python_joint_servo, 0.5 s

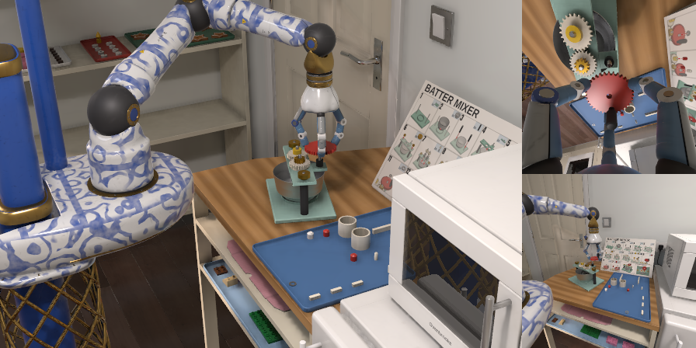R joints -40 64 -86 101 64 80 -4, 513 -95 981, -1 -2 -100, 58 -82 1, 63, tips 0 -39 146, 35 20 147, -34 20 146. Torso joints 563. Base. Camera -266 -1564 1753, 35 82 -45, 91 -41 -4
arm.servo_j([-0.693, 1.124, -1.493, 1.763, 1.124, 1.405, -0.062])
arm.gripper.move(0.063)
arm.move_thumb(0.000, -0.039, 0.146)
arm.move_index(0.035, 0.020, 0.147)
arm.move_middle(-0.034, 0.020, 0.146)
torso.move(0.563)
base.move(0.000, 0.000, 0.000)

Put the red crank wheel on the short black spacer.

arm.servo_j([-0.696, 1.126, -1.472, 1.754, 1.138, 1.406, -0.047])
arm.gripper.move(0.048)
arm.move_thumb(0.000, -0.028, 0.144)
arm.move_index(0.021, 0.012, 0.143)
arm.move_middle(-0.020, 0.012, 0.143)
